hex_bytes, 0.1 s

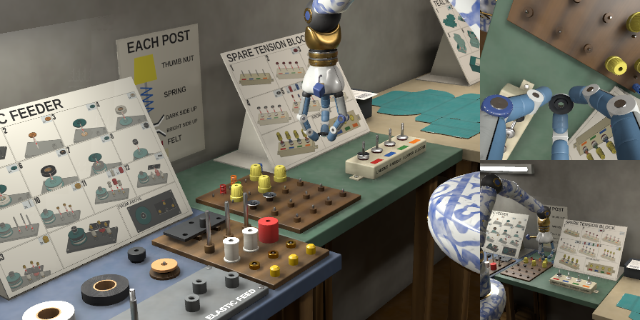R 159 468 1519, 0 100 -1, -75 1 66, 23, tips 0 -19 147, 17 10 147, -17 10 147. Base. Camera 582, -1 32 95, 100 4 0

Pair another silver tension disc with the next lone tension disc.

6E37C77E3800800800F24800800800800800800800800800800800800
